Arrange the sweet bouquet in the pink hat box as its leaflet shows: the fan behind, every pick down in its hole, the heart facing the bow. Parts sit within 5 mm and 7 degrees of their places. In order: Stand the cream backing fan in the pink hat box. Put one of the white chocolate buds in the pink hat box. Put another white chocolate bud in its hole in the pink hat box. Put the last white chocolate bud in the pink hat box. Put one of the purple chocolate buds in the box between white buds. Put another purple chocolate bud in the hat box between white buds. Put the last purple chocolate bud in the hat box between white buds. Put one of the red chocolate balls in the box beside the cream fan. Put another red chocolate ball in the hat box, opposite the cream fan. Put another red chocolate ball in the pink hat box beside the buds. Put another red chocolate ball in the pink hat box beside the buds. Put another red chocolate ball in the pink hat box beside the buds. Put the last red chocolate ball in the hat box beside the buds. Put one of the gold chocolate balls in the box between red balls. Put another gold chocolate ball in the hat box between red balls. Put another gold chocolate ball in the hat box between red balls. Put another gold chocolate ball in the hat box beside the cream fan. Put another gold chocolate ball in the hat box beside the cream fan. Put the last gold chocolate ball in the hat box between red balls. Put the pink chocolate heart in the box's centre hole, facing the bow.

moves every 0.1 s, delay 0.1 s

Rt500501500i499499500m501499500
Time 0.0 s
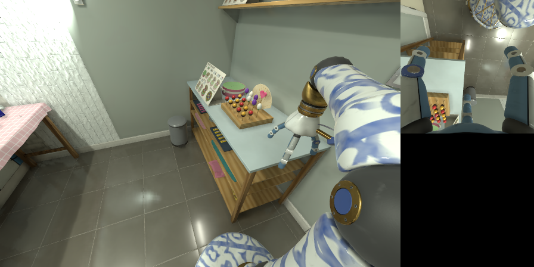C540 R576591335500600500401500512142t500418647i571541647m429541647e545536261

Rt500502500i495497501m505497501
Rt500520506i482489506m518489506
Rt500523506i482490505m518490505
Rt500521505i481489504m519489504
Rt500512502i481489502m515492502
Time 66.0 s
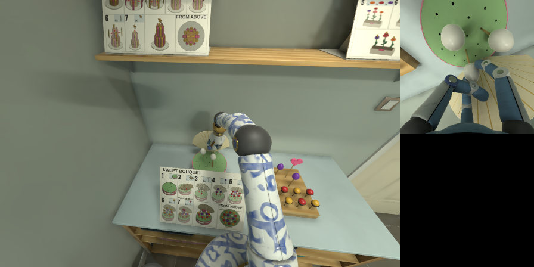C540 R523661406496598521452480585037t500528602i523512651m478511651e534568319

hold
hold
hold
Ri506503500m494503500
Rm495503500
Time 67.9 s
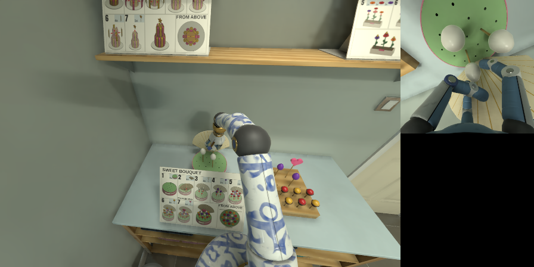C540 R523659406496598521452480585048t500528602i529517646m471517646e534566318

R512478496499502500500
R522484491499503500500
R532490487498505500500
R541496483498507500500
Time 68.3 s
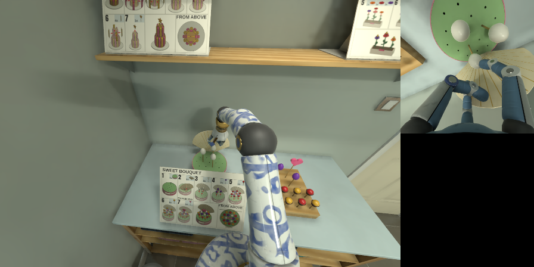C540 R528652404496598520454480587048t500528602i529517646m471517646e536563315

R547500480497509500500
R551502478497510500500
R552504478497511500500
R552505478497512500500
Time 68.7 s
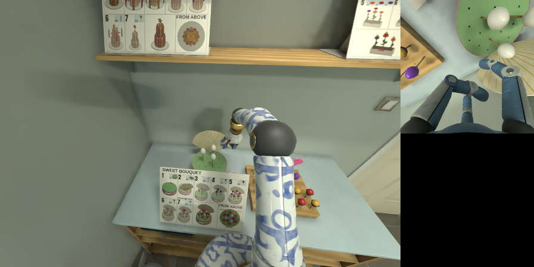C540 R549652395499599517467484593048t500528602i529517646m471517646e545557309

R552505478496512500500
R551505479496511500500
R548506480497509500500
R542506483498507499500
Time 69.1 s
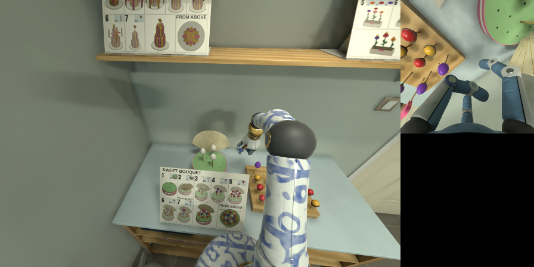C540 R568654387500599513481487597048t500528602i529517646m471517646e550556308

R534506485499506499500
R525505489499504499500
R518504493499502500500
R510503496
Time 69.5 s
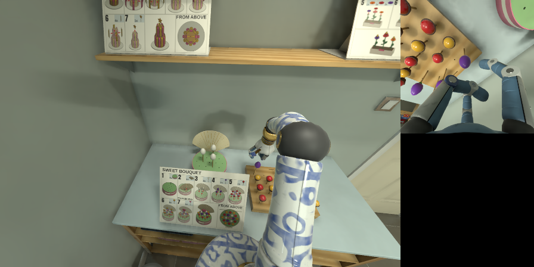C540 R584656380502599511490489599048t500528602i529517646m471517646e557556307

hold
hold
hold
R500505500
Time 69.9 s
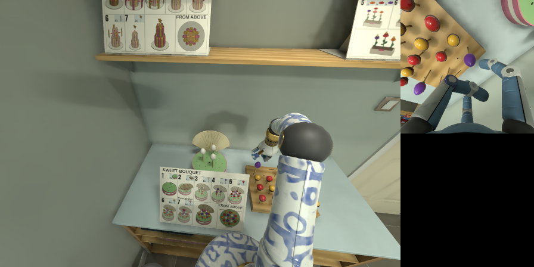C540 R586657379502599510490490599048t500528602i529517646m471517646e557557307

R500512500
R500518500501500499500
R500520499
R500520499
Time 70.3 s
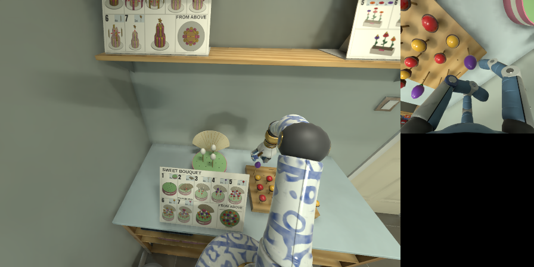C540 R586662379503599511490489599048t500528602i529517646m471517646e557558308

R500518500
R500514500
R500510499
R500505499
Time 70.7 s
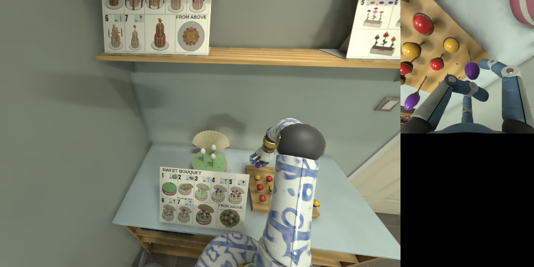C540 R586669379503599511490489599048t500528602i529517646m471517646e558561311

hold
hold
hold
Ri496497501m504498501
hold
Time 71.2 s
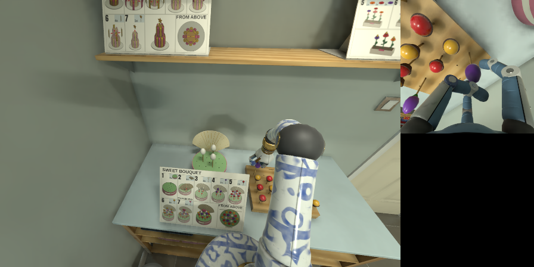C540 R586670379503599511490489599047t500528602i529517647m471517646e558561311

Rm504498501
Ri496498501m504498501
Ri496498501m504497501
Ri496498501m504497501
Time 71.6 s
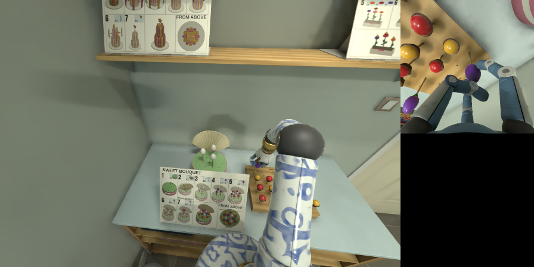C540 R586670379503599511490489599040t500528602i524514648m476514648e558561311

Ri496498501m504497501
Ri496498501m504498501
Ri496498501m504498501
R501501500m505499500
Ri494498499m506498499
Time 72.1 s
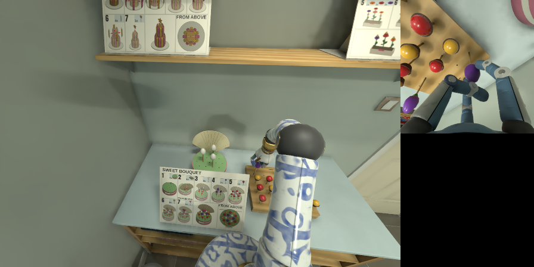C540 R586670379503599511490489599037t500528602i523513650m478512650e558561311

Ri493498499
R500501500m505499499
R500501501
R500501502
R500496501
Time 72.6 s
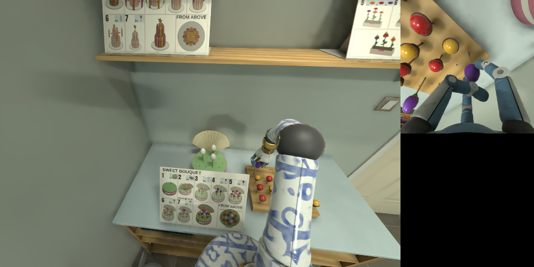C540 R586670380503599511490489599037t500528602i523512651m478512650e559561311

R500489500
R500478500
R499471500
R495466501500499500500
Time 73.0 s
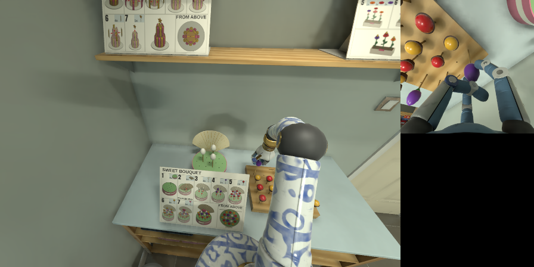C540 R585662380503599511490489599037t500528602i523512651m478512651e557558308

R490464502500498500500
R478463503500496500500
R468465504499495500500
R460467506499493500500
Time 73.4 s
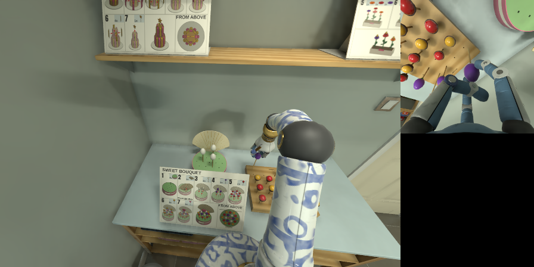C540 R577647381502599512485489598037t500528602i523512651m478512651e553553303

R457469506499492500500
R455469506499490500500
R454471506500490500500
R454472505500490500500
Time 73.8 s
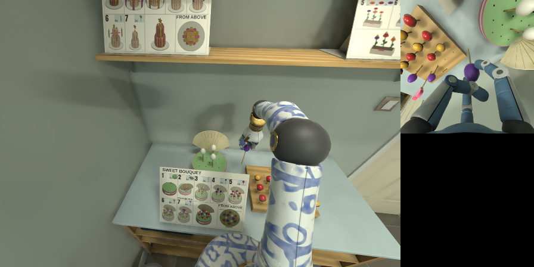C540 R561636383502599511474490596037t500528602i523512651m478512651e548550300

R453472504500489501500
R453472503501489501500
R453473503502490500500
R453474504502490500500
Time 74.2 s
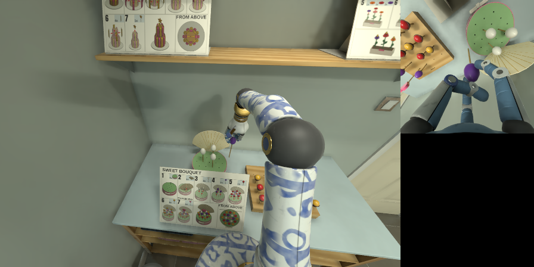C540 R539623385500599513458488590037t500528602i523512651m478512651e541547296

R452477504502490501500
R454483505501491501500
R458490505500493500500
R465500505500494500500
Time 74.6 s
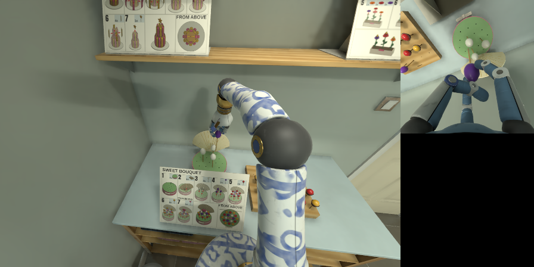C540 R520615387498599514447487584037t500528602i523512651m478512651e535549298

R473512504500496500500
R484523503499497500500
R491533502499497500500
R496541503499498500500
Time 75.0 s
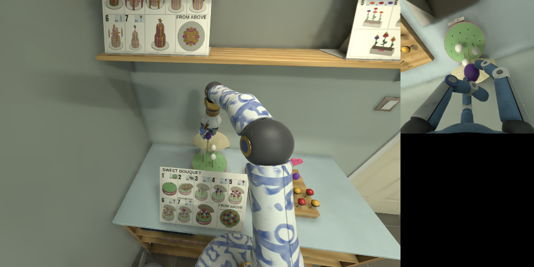C540 R512624388498599513443488581037t500528602i523512651m478512651e532551301

R499544503498499500500
R500541504497500500500
R500535504497500500500
R500526502
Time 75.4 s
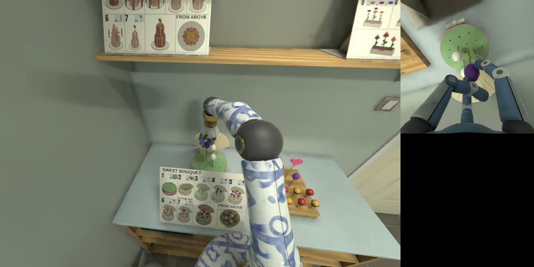C540 R511641389498600509442491581037t500528602i523512651m478512651e531557308

R500518501
R500509500
hold
hold
